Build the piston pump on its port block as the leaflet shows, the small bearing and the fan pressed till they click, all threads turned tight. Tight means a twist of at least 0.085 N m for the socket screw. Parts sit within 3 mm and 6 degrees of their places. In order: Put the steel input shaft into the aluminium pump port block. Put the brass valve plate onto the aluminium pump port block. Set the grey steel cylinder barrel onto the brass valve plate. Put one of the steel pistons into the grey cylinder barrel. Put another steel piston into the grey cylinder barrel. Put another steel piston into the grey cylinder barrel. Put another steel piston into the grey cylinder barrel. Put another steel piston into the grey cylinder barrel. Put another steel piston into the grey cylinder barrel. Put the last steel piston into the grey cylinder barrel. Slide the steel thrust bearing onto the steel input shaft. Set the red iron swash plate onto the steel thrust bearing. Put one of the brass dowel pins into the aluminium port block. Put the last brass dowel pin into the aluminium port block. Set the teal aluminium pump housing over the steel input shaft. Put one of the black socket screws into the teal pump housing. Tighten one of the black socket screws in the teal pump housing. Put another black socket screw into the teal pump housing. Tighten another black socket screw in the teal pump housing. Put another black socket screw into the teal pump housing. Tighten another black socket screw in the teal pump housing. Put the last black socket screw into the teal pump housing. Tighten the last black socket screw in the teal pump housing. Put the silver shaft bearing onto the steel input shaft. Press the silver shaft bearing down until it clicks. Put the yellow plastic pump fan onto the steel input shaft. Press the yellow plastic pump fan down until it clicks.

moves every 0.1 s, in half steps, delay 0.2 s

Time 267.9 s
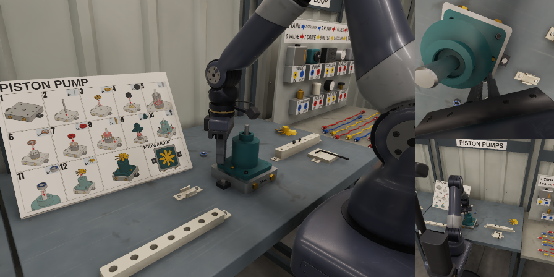C520 R506577416501600499495499400014e546453380

R504498498500406500486
R502500499500484500500
R501500502500564500500
R500500504500600500500
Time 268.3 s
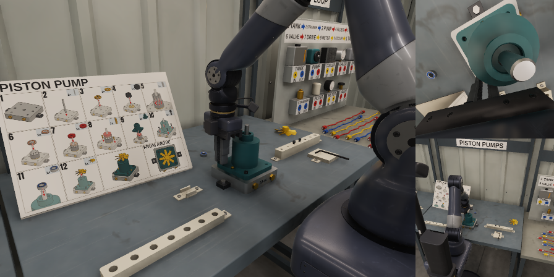C520 R506577415501600499559499420009e546453380

R500500504501608502500
R502500504501608502500
R502500504500608500500
R504500503500610500500
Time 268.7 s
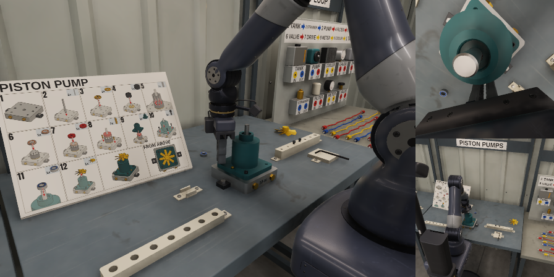C520 R506577415501600499500499400008e546453380

R504500503500594500510
R503500501500516500505
R499498498500436500500
R498498496500398500500
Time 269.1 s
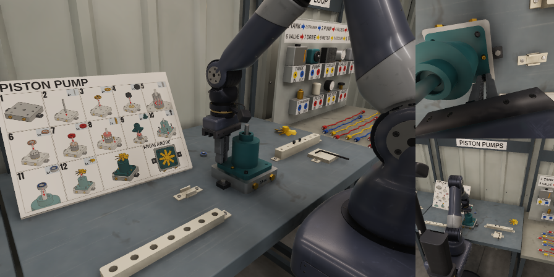C520 R506577416501600499430500429013e546453380

R500498496500390500500
R502500495500392500500
R502500495500392500500
R503498496500392500500
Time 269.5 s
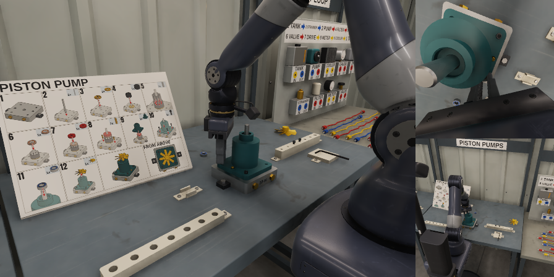C520 R506577416501600499485500401013e546453380

R504498498498406501487
R502500499498484501500
R501500502500566500500
R500500504500602500500
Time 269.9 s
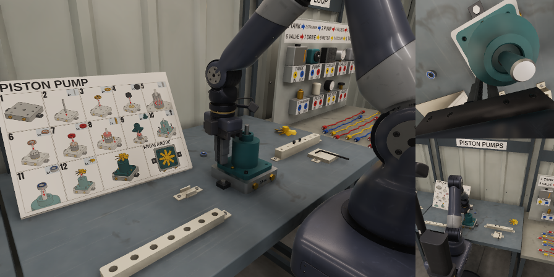C520 R506577415501600499559499419009e546453380

R500500504500608500500
R502500504500608500500
R502500504500608500500
R504500503500608500500
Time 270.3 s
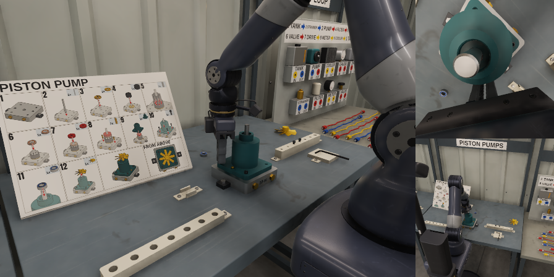C520 R506577416500600499489499401008e546453380

R504500503500600500500
R504498503500564500500
R503496501
hold
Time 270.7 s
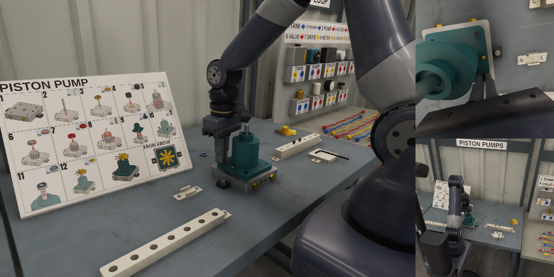C520 R506577416500600499429499430008e546453381

hold
hold
R502498499500492500510
R501500497500454500505
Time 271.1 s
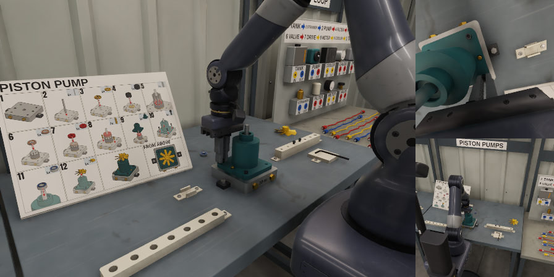C520 R506577416500600499422499437008e547453381

R498500496500414500500
R498500496500396500500
R501500497500392500500
R503500496500392500500
